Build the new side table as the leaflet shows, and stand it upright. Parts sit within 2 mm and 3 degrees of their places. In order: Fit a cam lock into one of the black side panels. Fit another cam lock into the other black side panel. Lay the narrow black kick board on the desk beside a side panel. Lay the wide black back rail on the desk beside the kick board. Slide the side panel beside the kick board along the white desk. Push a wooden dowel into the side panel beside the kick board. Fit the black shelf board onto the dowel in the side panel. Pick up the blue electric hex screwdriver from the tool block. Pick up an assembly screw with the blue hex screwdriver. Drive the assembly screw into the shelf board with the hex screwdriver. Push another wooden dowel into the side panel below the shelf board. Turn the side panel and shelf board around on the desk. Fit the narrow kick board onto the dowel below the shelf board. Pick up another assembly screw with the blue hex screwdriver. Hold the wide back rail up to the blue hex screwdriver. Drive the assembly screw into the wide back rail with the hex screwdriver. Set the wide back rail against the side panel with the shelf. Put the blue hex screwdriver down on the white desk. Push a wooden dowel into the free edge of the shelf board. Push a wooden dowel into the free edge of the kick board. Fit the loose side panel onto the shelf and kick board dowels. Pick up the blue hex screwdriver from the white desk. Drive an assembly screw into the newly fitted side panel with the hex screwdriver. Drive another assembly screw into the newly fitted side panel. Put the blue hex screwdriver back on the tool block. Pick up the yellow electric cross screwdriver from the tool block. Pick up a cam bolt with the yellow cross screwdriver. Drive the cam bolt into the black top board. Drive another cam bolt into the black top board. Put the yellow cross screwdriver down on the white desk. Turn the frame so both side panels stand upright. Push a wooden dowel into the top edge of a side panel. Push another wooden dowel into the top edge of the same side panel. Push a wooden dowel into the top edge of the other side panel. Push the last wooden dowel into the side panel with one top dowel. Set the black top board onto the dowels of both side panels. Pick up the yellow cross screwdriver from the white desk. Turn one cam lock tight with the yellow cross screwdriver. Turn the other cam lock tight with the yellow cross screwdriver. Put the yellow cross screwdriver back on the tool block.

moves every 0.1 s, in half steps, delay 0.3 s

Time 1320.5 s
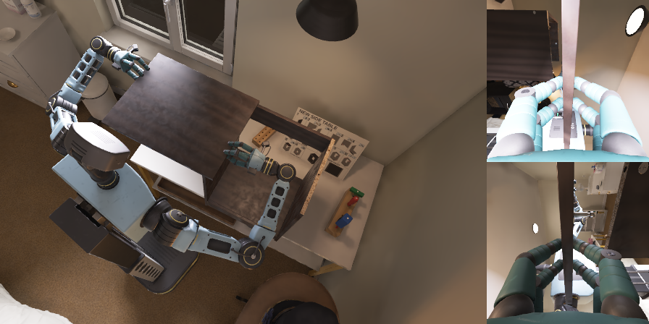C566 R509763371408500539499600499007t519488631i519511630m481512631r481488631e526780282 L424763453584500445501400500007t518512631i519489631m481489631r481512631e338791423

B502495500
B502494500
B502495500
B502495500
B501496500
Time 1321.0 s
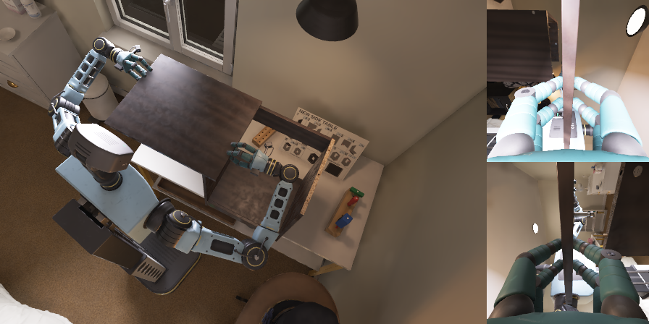C566 R512763370408500539499600499007t519488631i519511630m481512631r481488631e529780281 L427763452584500445501400500007t518512631i519489631m481489631r481512631e341791422

B501496500
B502496500
B502496500
B501496500
B501496500
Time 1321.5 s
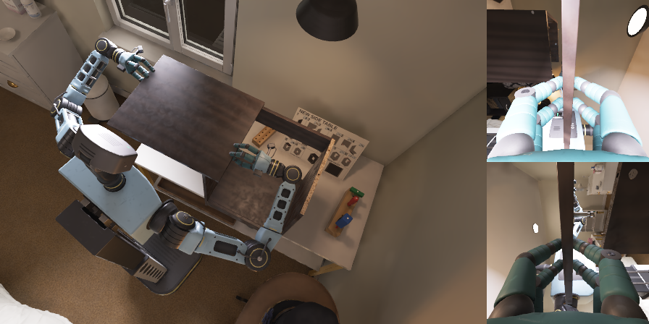C566 R514763369408500539499600500007t519488631i519511630m481512631r481488631e532780280 L429763451584500445501400500007t518512631i519489631m481489631r481512631e343791421

B501497500
B501497500
hold
B501498500
B501498500
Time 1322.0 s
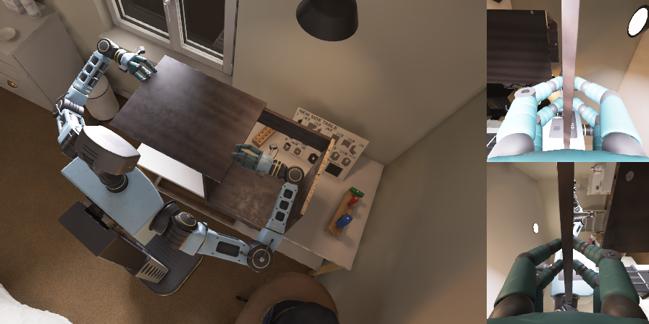C566 R516763369408500539499600500007t519488631i519511630m481512631r481488631e534780279 L431763450584500445501400500007t518512631i519489631m481489631r481512631e345791421

hold
hold
hold
B501499500
B503492500
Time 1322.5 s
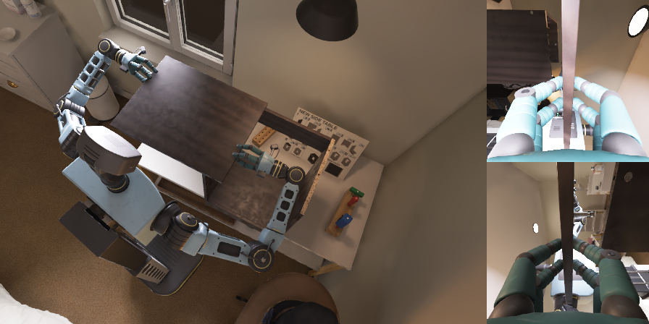C566 R517763368408500539499600499007t519488631i519511630m481512631r481488631e535780279 L432763450584500445501400500007t518512631i519489631m481489631r481512631e346791420

B508479500
B514464501
B518453500
B519449500
B518453500
